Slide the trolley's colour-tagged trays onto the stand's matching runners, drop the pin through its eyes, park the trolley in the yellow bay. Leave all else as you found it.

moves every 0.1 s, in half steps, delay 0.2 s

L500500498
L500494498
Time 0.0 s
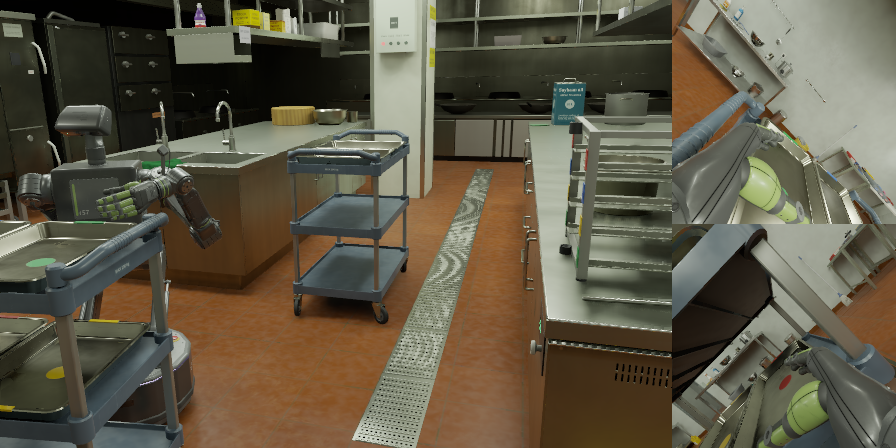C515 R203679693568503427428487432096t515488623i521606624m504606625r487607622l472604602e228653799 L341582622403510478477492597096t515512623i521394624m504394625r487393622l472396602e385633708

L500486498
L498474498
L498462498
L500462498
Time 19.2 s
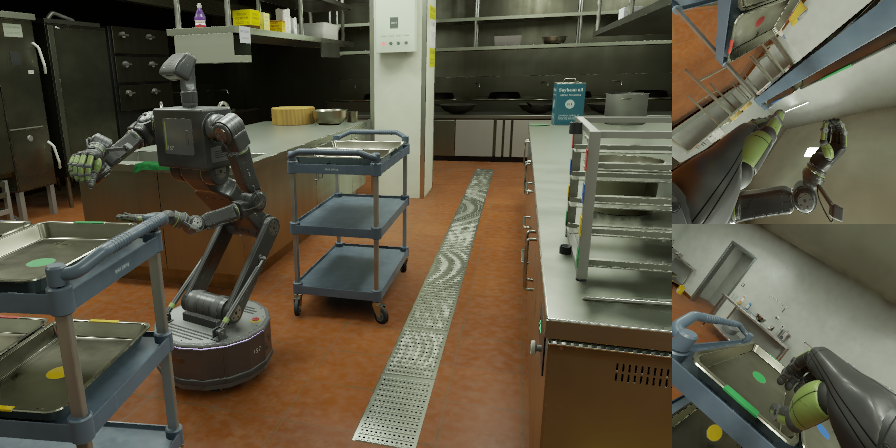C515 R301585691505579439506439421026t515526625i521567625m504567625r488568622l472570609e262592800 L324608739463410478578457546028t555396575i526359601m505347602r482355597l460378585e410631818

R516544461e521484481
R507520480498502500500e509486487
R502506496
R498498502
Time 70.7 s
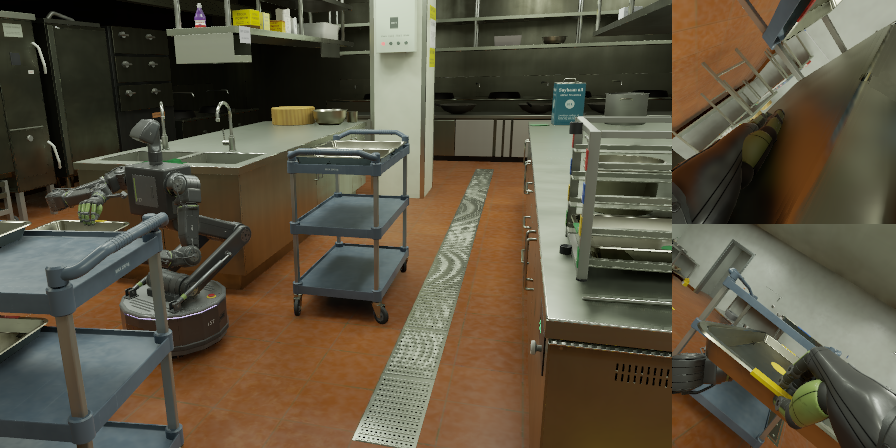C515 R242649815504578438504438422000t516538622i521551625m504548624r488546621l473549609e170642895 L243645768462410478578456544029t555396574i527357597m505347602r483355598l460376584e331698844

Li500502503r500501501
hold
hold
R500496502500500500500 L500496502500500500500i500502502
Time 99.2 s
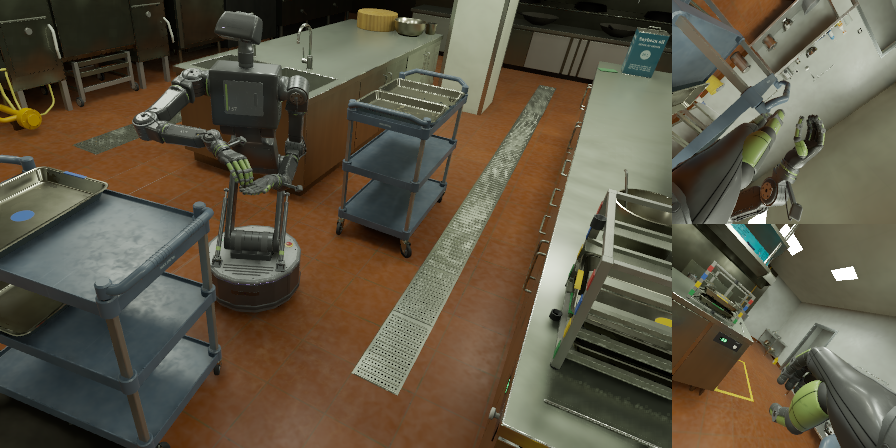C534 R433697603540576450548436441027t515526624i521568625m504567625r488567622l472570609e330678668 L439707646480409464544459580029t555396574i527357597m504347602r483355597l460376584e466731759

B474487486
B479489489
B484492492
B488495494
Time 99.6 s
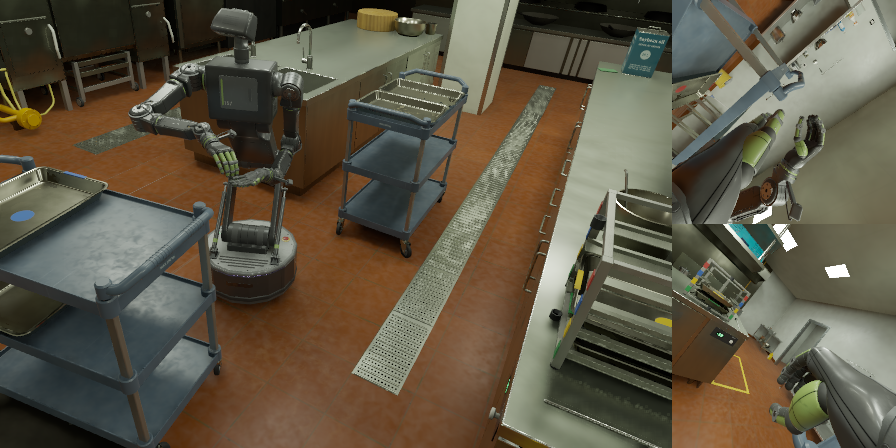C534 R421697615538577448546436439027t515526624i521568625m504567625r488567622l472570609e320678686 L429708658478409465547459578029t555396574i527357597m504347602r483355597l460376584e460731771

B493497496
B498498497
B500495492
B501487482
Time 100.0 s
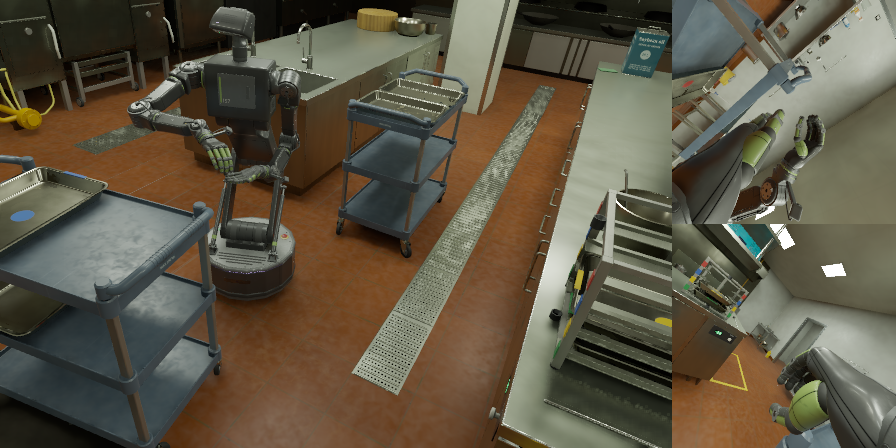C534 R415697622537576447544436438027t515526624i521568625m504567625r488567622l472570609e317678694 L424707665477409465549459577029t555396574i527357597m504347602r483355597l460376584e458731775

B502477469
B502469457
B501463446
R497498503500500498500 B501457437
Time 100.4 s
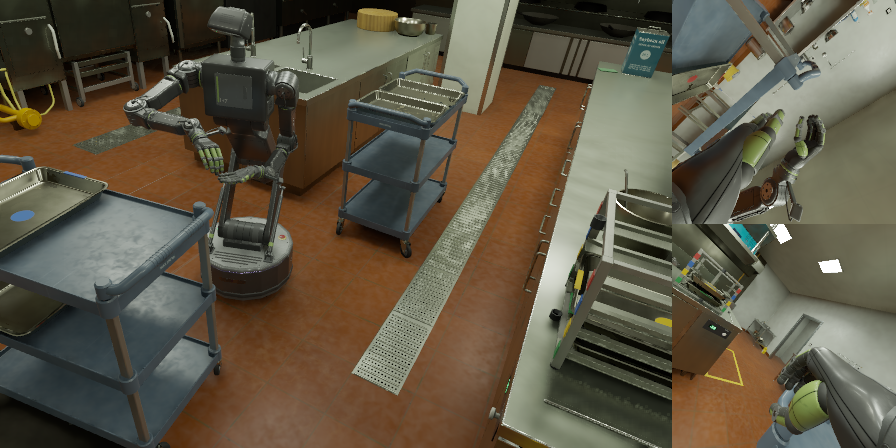C534 R403697621533577445541436435027t515526624i521568625m504567625r488567622l472570609e307678699 L414708663476409466553459574029t555396574i527357597m504347602r483355597l460376584e453731773

R501496504 B501453432
B501449427
B501448426
B501448424
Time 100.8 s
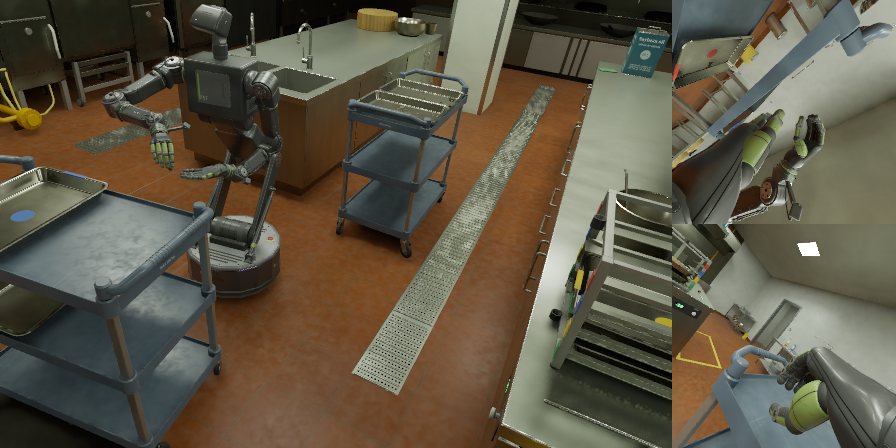C534 R363697625525577441530436429027t515526624i521568625m504567625r488567622l472570609e278678720 L381708665470409471564459564029t555396574i527357597m504347602r483355597l460376584e435731766

B501450427
B501453432
B501458439
B501464448
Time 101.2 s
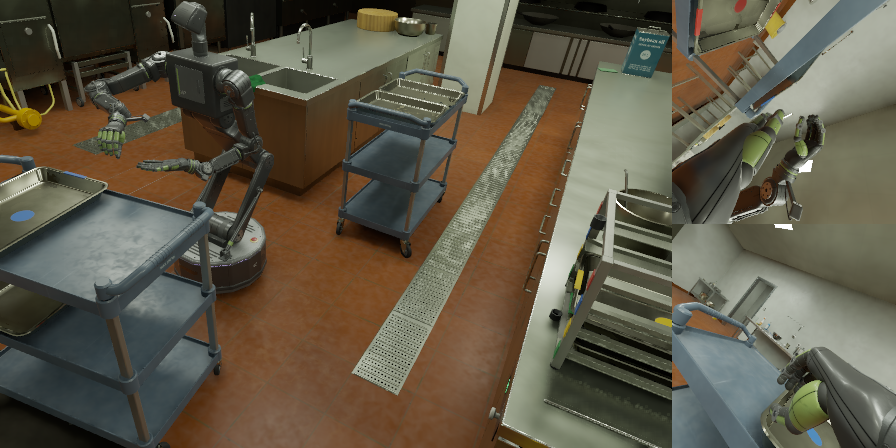C534 R302697644509576436510435424027t515526624i521568625m504567625r488567622l472570609e248678753 L330708678464409479579458546029t555396574i527357597m504347602r483355597l460376584e412731762

B501471458
B501478469
B501487480
hold
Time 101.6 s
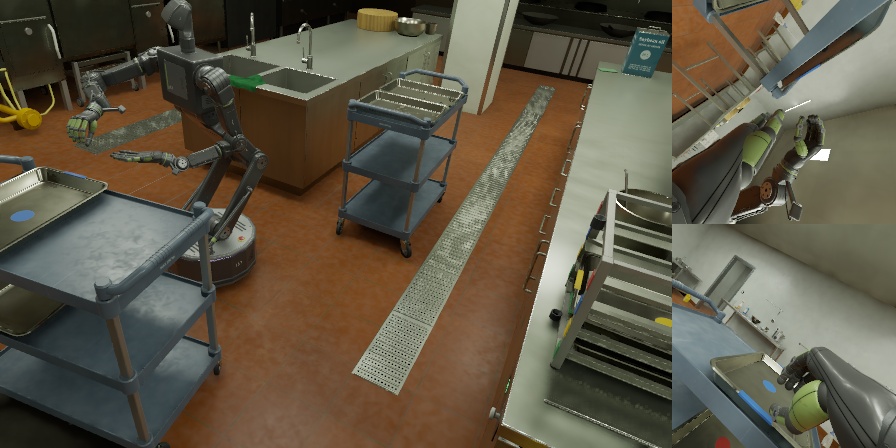C534 R267697665499576435498435424027t515526624i521568625m504567625r488567622l472570609e232678781 L300708694461409486585459532029t555396574i527357597m504347602r483355597l460376584e394731762

hold
hold
hold
hold
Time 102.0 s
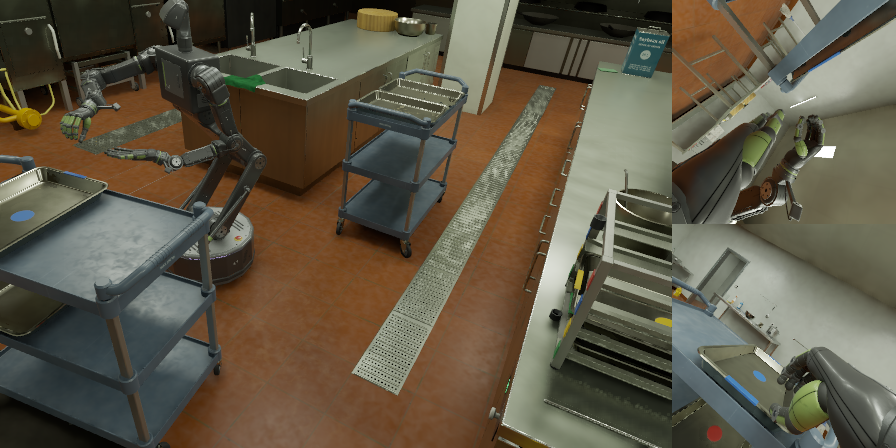C534 R260697670496576435495435424027t515526624i521568625m504567625r488567622l472570609e229678787 L294708697461409487586459529029t555396574i527357597m504347602r483355597l460376584e391731763

hold
hold
hold
R504498499
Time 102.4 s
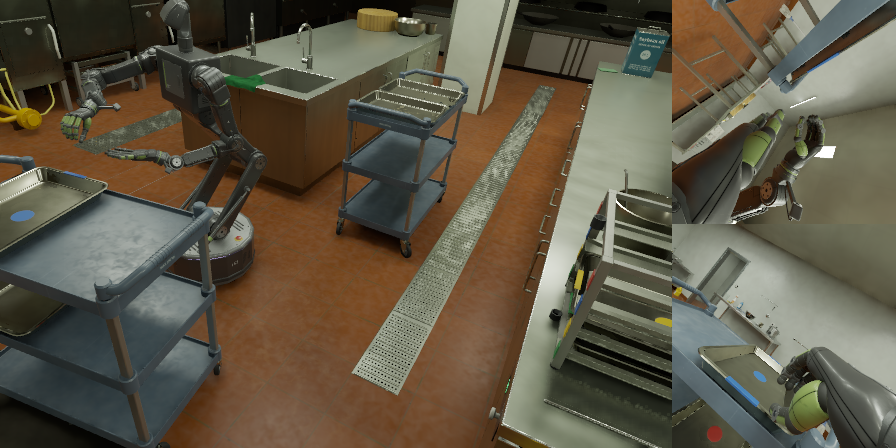C534 R261697669496576436495435424027t515526624i521568625m504567625r488567622l472570609e229678787 L295708697461409487586458529029t555396574i527357597m504347602r483355597l460376584e391731763

R505506488
R505514472502502500500
R510528448502504500500
R514538426502506501500
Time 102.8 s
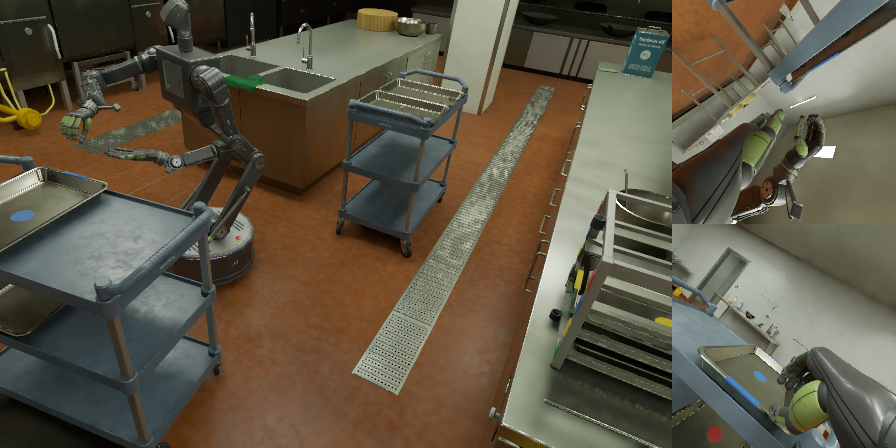C534 R261698668496576436495436424027t515526624i521568625m504567625r488567622l472570609e230678786 L295708697461409487586459529029t555396574i527357597m504347602r483355597l460376584e391731763

R516544417502508501500
R517542421502506501500
R512532441502504500500
R508520465502504500500e534500464
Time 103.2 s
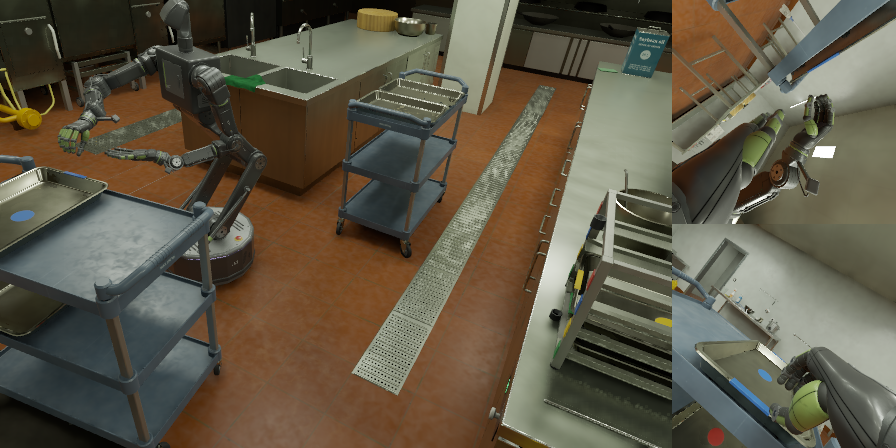C534 R263706653494578438492437422027t515526624i521568625m504567625r488567622l472570609e240683773 L295708697461409487586458529029t555396574i527357597m504347602r483355597l460376584e391731763

R502508485
R501498498
hold
hold
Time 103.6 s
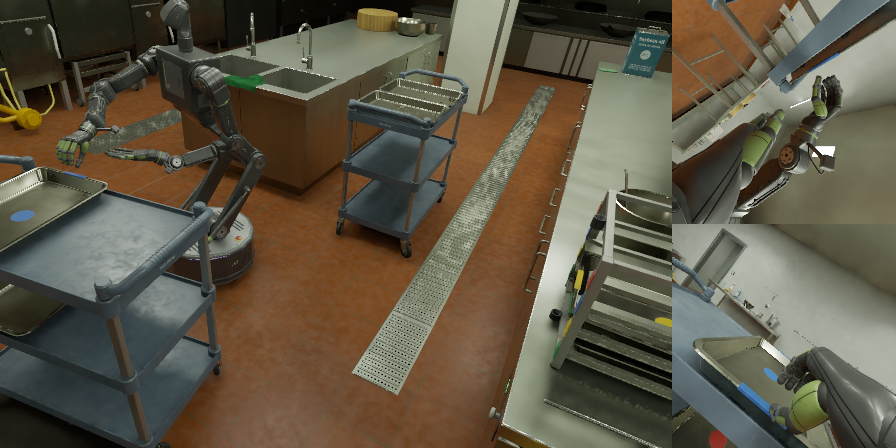C534 R265711644492579439490439422027t515526624i521568625m504567625r488567622l472570609e248683765 L295708697461409487586459529029t555396574i527357597m504347602r483355597l460376584e391731763

hold
R500498502
R501496504
R501494506
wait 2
R500500500 L500498500
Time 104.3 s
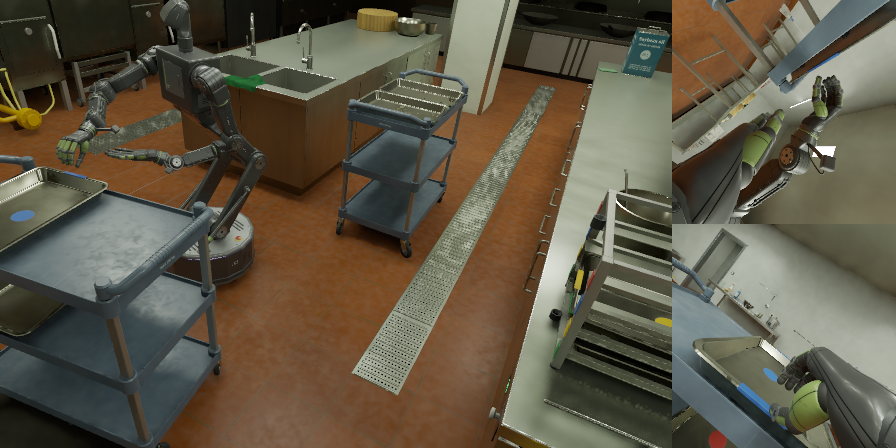C534 R265711644492579439490439422027t515526624i521568625m504567625r488567622l472570609e247683765 L295708697461409487586459529029t555396574i527357597m504347602r483355597l460376584e391731763

R499506496 L496502493
R498516490 L494508483
R497526478 L487516466
R495534472e533506475 L481524451
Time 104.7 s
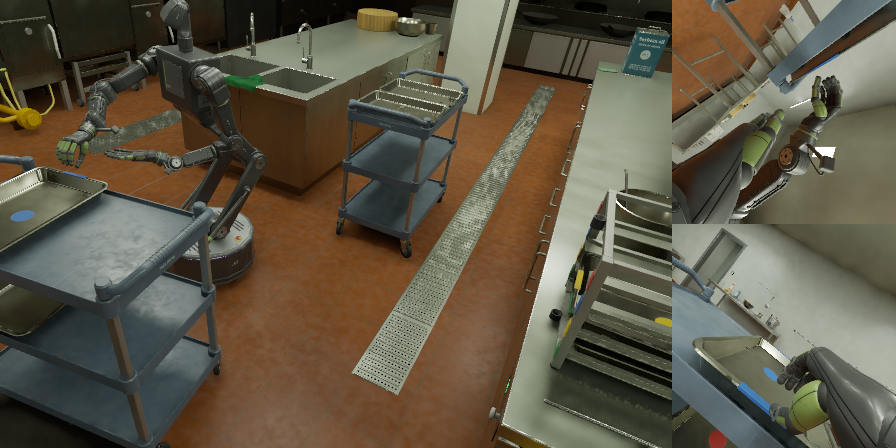C534 R265712644492579439490439422027t515526624i521568625m504567625r488567622l472570609e248684765 L294708696461409487586459529029t555396574i527357597m504347602r483355597l460376584e390731762

R495534472e535502475 L479528441
R497528478t500500501i500497500m500496500r500494500l500495500e532504480 L478530439
R499518486e523502486 L478530437
R499508496i500497500m500496500r500494500l500495500 L478530439501500498500
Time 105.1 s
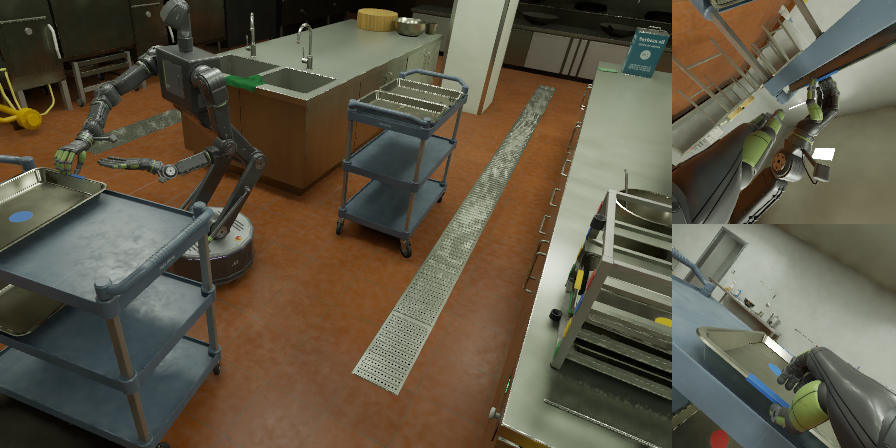C534 R264720637492579439490439422027t515525624i521568625m504567625r488567622l472570609e254685760 L290714684461409487586459529029t555396574i527357597m504347602r483355597l460376584e384734753

Rt500500499i500497500m500496500r500494500l500496500 L477528440
Rt500500499i500497500m500496500r500494500l500496500 L477528442
R500498502i500497500m500496500r500494500l500496500 L480526447
R500498502i500497500m500496500r500494500l500496500 L485520456
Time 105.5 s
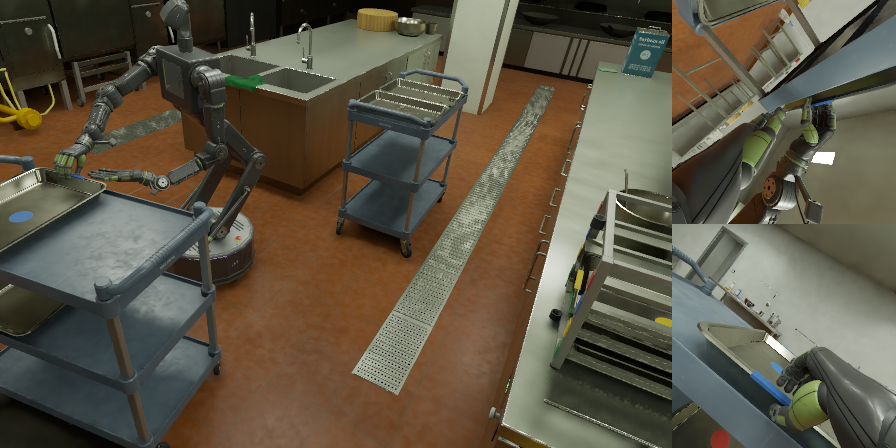C534 R264722636492579439490439422022t515525625i521564625m504562625r488559622l472563609e258685758 L285721670460409487586458529029t555396574i527357597m504347602r483355597l460376584e376735741

Ri500497500m500496500r500495500l500496500 L489512474
Ri500497500m500495500l500496500 L494504491
Ri500497500m500495500l500496500
Ri500496500m500495500l500496500
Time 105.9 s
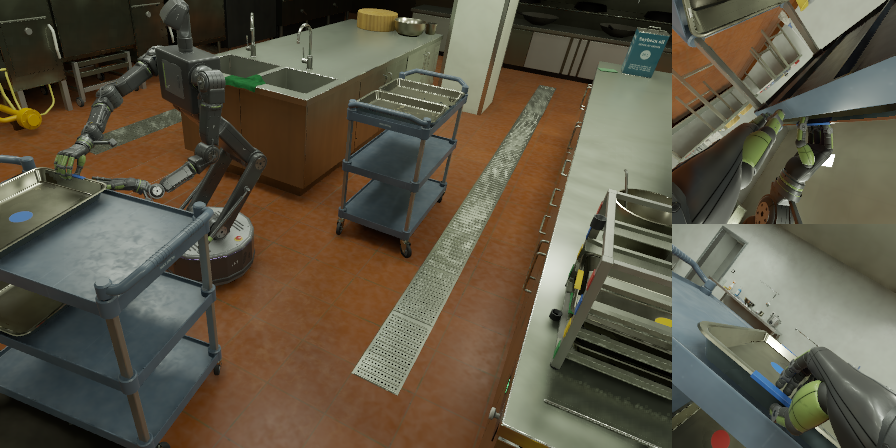C534 R264722635492579439490439422018t515525624i521560625m504557625r488552622l472558609e258685758 L282725661460409486586458529029t555396574i527357597m504347602r483355597l460376584e369733732

Rm500496500l500496500
Rt500507499i500499499m500499499l500498500
Rt502522495i499492497m500496498
Rt500507500i500497500m500499500
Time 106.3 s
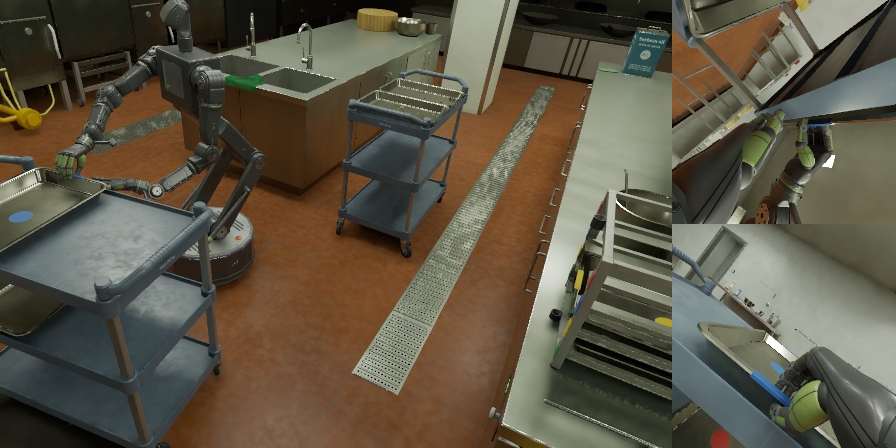C534 R264722636492579439490439422013t515525624i521556625m504551625r488551622l472553609e258685758 L282725661460409486586458529029t555396574i527357597m504347602r483355597l460376584e369733732

Rt500497501i500500501
Rt500506499i500500499m500499500r500499500l500499500
R501490504t502525490i499491495m501495497
R502482508t505542478i499481490m501489494r500497500l500497500
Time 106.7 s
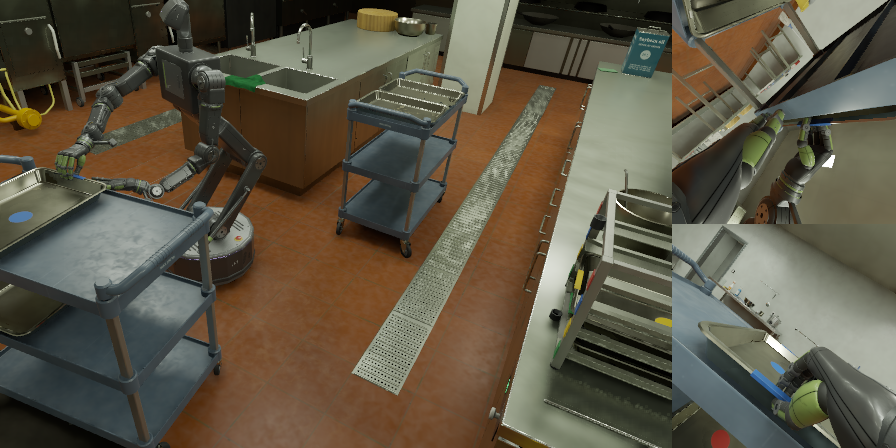C534 R264722636492579439490439422004t516533624i521554625m504550625r488551622l472553609e258686758 L282725661460409486586458529029t555396574i527357597m504347602r483355597l460376584e369733732

R503466514t505540477i499480490m501488493
R508456523t505535480i499478489m501486492
R517458543500500500500t504533481i499477488m501485491r501493496
R525468566i498476487
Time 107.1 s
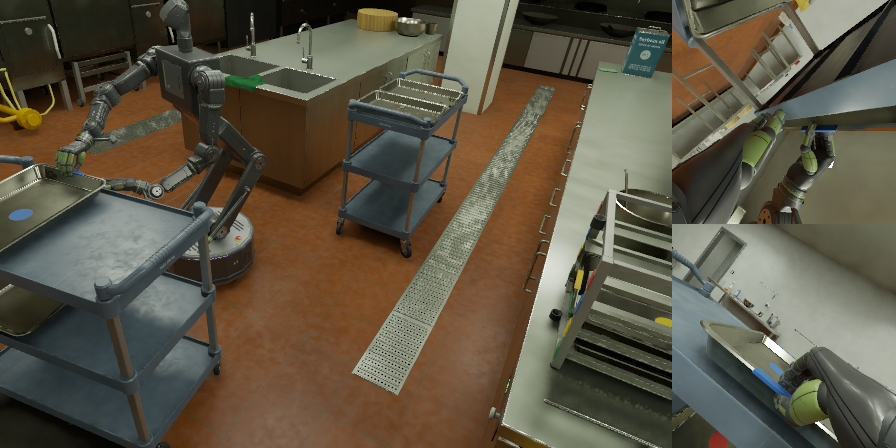C534 R264719636492579439490438422000t516541622i520554624m504551625r488549622l472551609e255684759 L282726661460409486586458529029t555396574i527357597m504347602r483355597l460376584e369733732

R529482583r501494497e449508552
R535488596e453512557
R538492602e459516558
R540492601e467518556
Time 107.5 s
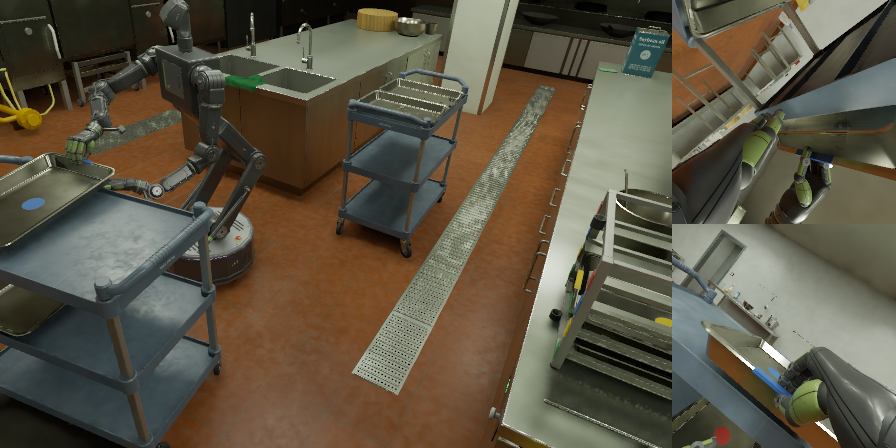C534 R269713652492578438490438422000t517541622i521554624m504550625r487548621l472550609e245685768 L282725661460409486586458529029t555396574i527357597m504347602r483355597l460376584e369733732

R540494599t503532481r501497498e472516552
R540492601e478516551
R540494601e482516550 L500494502
R540492599t502532482r501495497e485514547 L500488502
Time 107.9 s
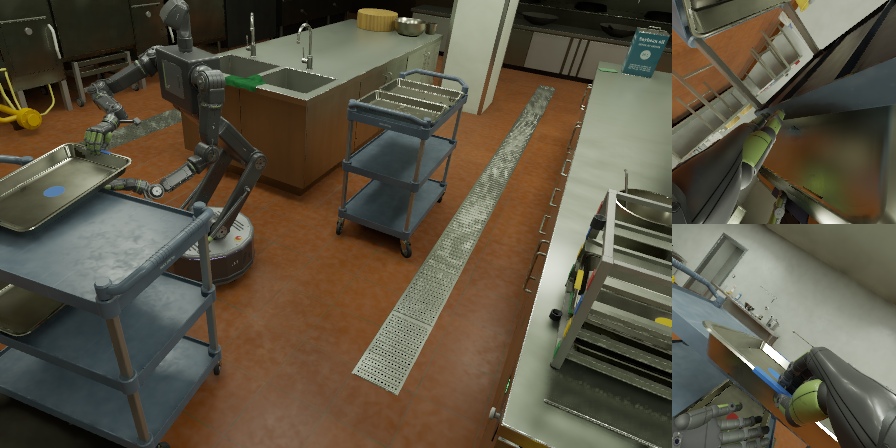C534 R277712671491578438490438422000t517541622i521554624m504550625r488547621l472550609e237689782 L282725661460409486586458529029t555396574i527357597m504347602r483355597l460376584e369733732

R540494601e489516546 L500474502
R539494597e492516543 L500458502
R533494582e496514534 L501444504
R526494563e498510523 L502438501
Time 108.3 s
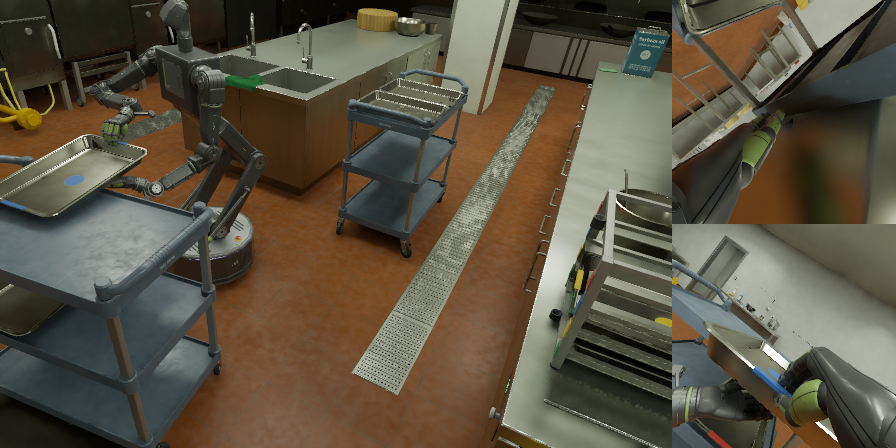C534 R286711696492578439490438422000t517541621i521554624m504550625r488547621l472550609e234694793 L282722661460409486586458529029t555396574i527357597m504347602r483355597l460376584e369733732

R515490535e498502509 L502434500
R505482513e497494497 L500430498500502500500
R500462500502500500500t501531483i498475487m501485491r501496498e494480483 L499412494t500500501m501501501
R498442492e491466471 L496404491t500501502i501503504m501503503
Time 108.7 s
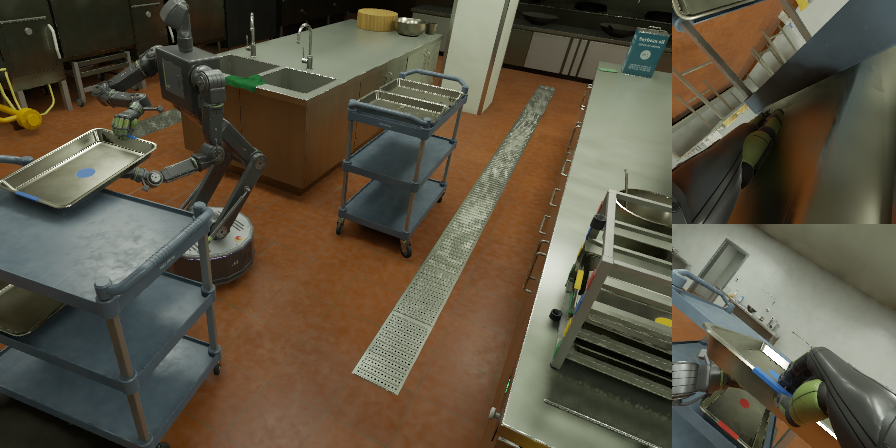C534 R290710707492578438490438422000t517541621i521554624m504550625r488547621l472550609e233696799 L282710662458410485585456528031t555395573i526354594m504345600r482355597l460376584e374734733

R497424488e489454464 L495400489t500501502
R497416486e490446459 L495400489i501504505m501504505r500503503
R497416486e490444461 L495404489t500501502r499503504
R497422488e494446467 L496410491t500501502m501504505e496484453
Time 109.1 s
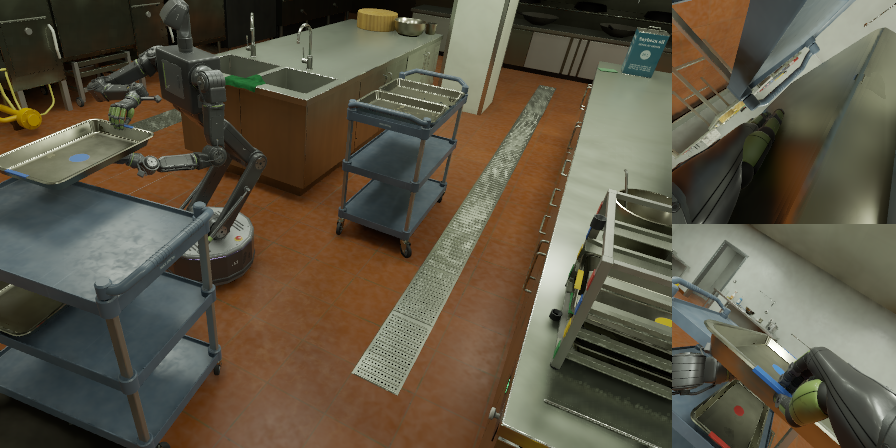C534 R289696705492578438491437423000t517541621i520554624m505550625r488547621l472550609e231690794 L281691659458410486585456528031t555396574i527355595m504344599r483353595l460376584e378733726

R498442492e496458476 L497430495m500505505r499503504e493486465
R499464494e498472484 L497452497t501501502e490492478
R498484499501502498500e500486492 L498474500t502502501i500504504m500504505e488498493
Lm500504505e488500501
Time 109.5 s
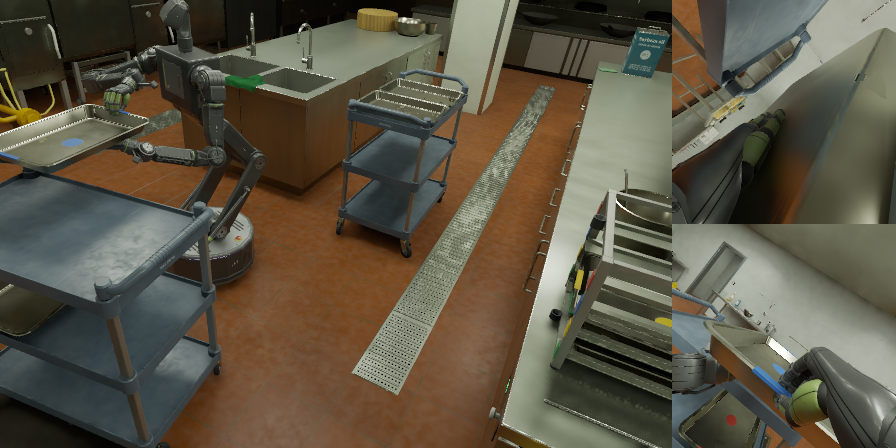C534 R288681702491578438491437423000t517541622i520554624m505550625r488547621l472550609e229679787 L280677656458410486585456528030t556396574i527356596m504346601r483354597l460376584e380729715

R500500502t500531484i499475486m501484490r500497498 L501488504t499500501
Lt499500501i500504504
hold
Lm500505505 B500504505
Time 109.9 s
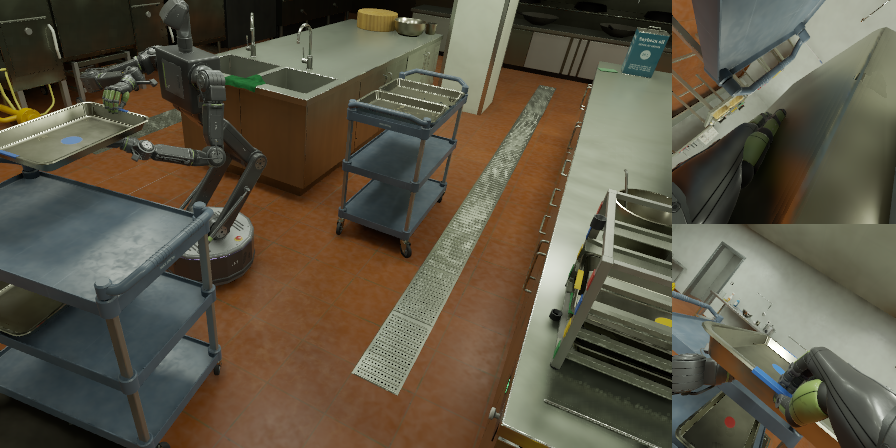C534 R288679702491578438490437423000t517541622i520554624m504550625r488548621l472550609e229677786 L280675656458410486585456528030t557397574i527356596m505346601r483355597l460376584e380728714

Lt499501501i500504505r499502502 B501510515
B501517525
Lt500501501r499502502 B501524535
Lt502501500 B502531544
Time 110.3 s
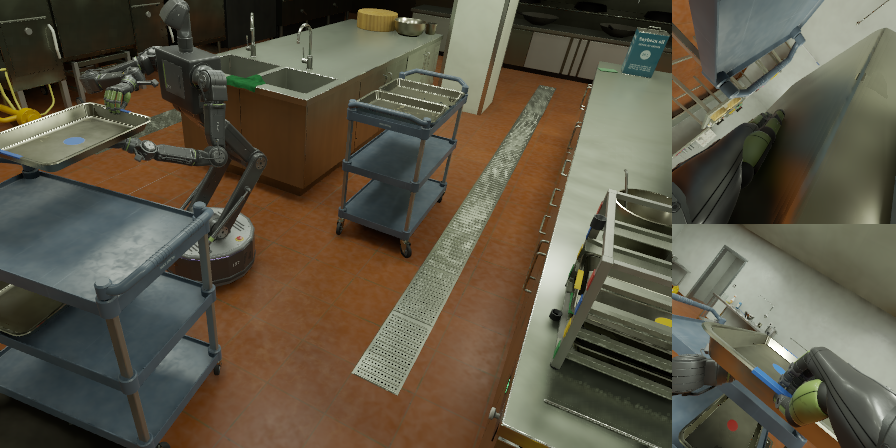C534 R292679699494578437492437423000t517540622i520553624m504550625r487548621l472550609e231677782 L285675653459410485584456531029t555396575i527357597m505347602r482355598l460376584e382729713

Lt503501500 B502537552
B501541559
Lt503501500i499503504m499504504 B501545566
Rt500531483i499475485m502484489r501497499 Lt503501500 B501549571
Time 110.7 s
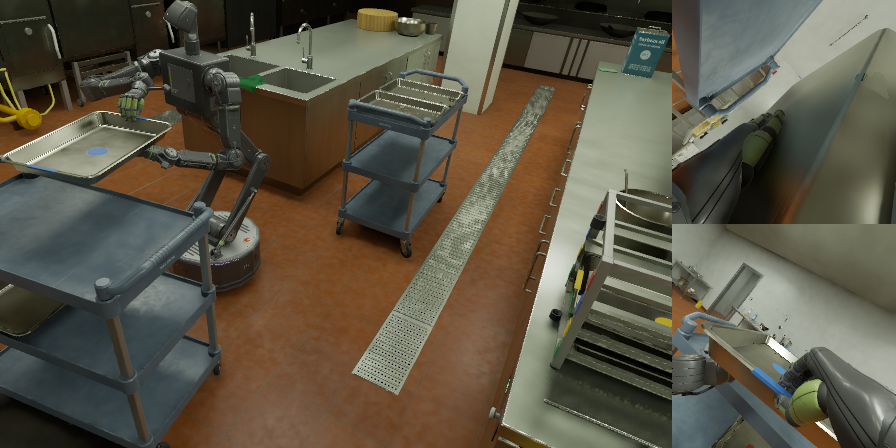C534 R316680681502578437503437422000t517540622i520553624m504550625r487548621l472550609e242677758 L316675635462410479579456543030t555397575i527357597m505347602r482355598l460376584e401729710

Li499503503 B501552574
Li499506506m499504505 B501553577
B501553578
Rt499530484m502484490 Lt500500501i499503502 B501553578
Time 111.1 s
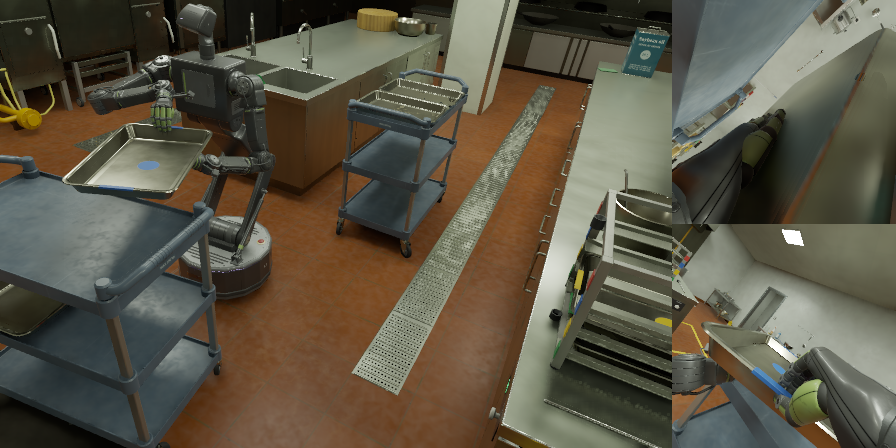C534 R351679665514578439518437424000t516540622i520553624m504549624r488548621l472550609e266677722 L360675619466410472569456557030t557397574i527356597m505347602r482355598l460376584e433729709

Li499503502 B501554577
Lr500501501 B500551574
Lt498499501i499504504m499504504 B500548569
Lt499500501 B501544564
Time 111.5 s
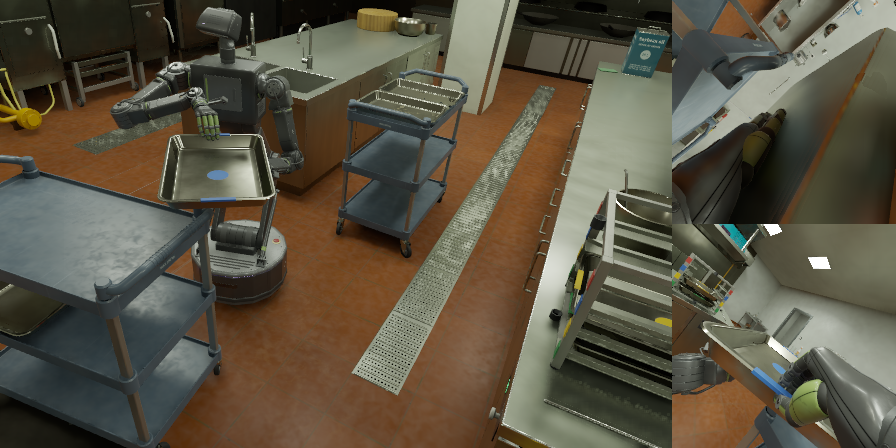C534 R404680654530578445538437432000t516540622i520553624m504549624r488548621l472550609e302677690 L425675612475410464552456574030t558397574i527357597m505347602r482355598l460376584e467729717

B502539557
B502533549
Lt500500501m499503504 B501528541
B501522531
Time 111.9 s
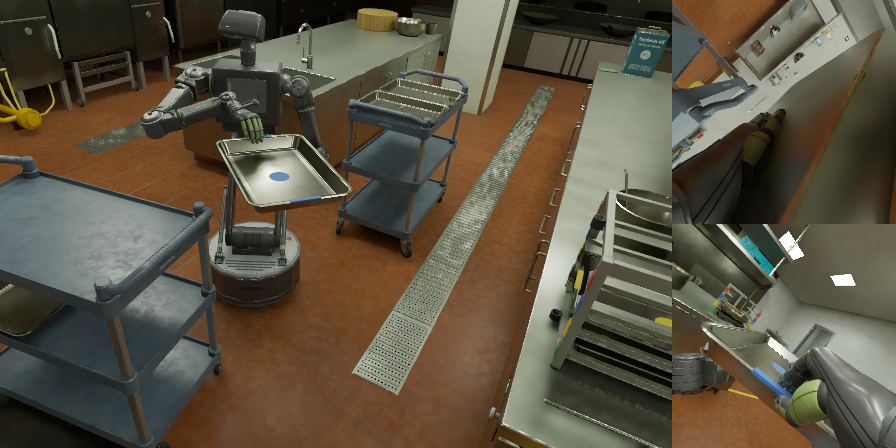C534 R443680655540578452550437440000t516540622i520553624m504549624r488548621l472550609e337677670 L471675618482410460537456582029t557397574i526357597m504347602r482355598l460376584e493729729

B501515521
Li500504505m499504504 B501507511
Lt498500500r501501501 B502502504
Lt497499500 B505500503
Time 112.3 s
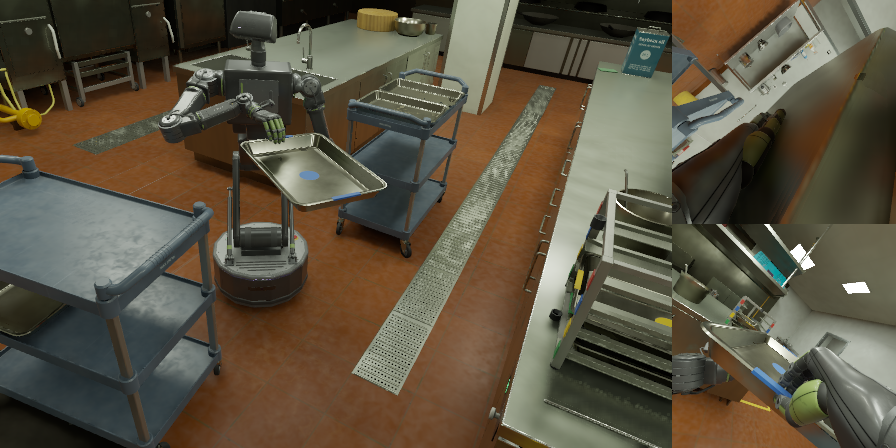C534 R460680658544578455555437445000t516540622i520553624m504549624r488548621l472550609e356678663 L491675623486410459530456585030t557397574i526357597m504346602r482355598l460376584e505729737

Li500503504m499503503 B511500506
Lt498500501i500502503 B518501510
Rt498530485i499474485m502484489 Lt499500501 B524502513
Lm499504504 B529502516
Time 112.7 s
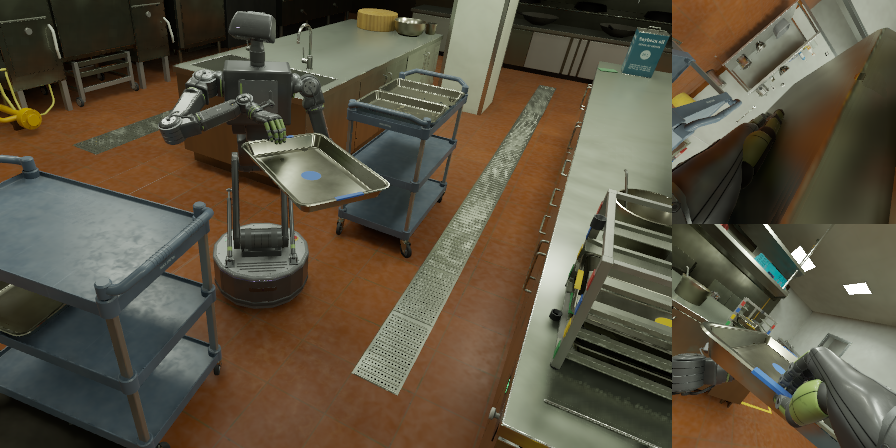C534 R461679656545578456555437446000t516540622i520553624m504549624r488548621l472550609e358678660 L493675621486410459528456585029t555396574i527356597m504346602r482355597l460376584e506729736

B534502519
Lt500500501 B539503522
Lt501501501 B544503524
Li500504504 B548503526
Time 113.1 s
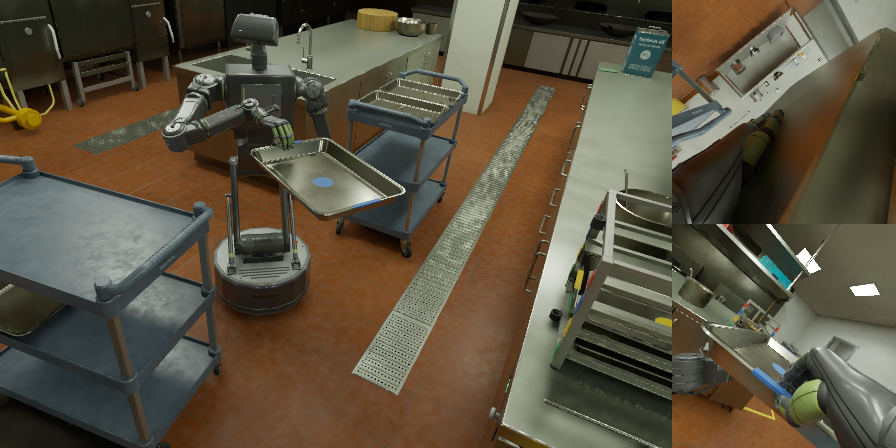C534 R470680644547578458558437448000t516540622i520553624m504549624r488548621l472550609e366678644 L503675611489410458524456587029t554395574i527356597m504346601r482355597l460376584e510728728

Lr500502502 B551504529
Lt501501500i500503503m500504505 B554504531
Lr500502502 B557504532
Lr500502503 B559505533
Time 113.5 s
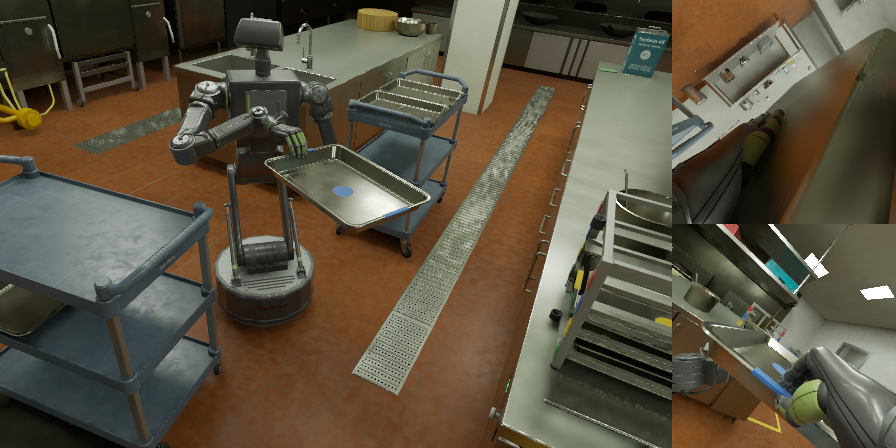C534 R484680627550578463563437453000t516540622i520553624m504549624r488548621l472550609e380678620 L520675597492410457516456588029t554396575i527356597m504347601r483355597l460376584e517728715

Lt500500501 B560505534
Li499503503 B561505534
B561505534
Ri499474484m502483489r500498499 Lt501501500 B562505535
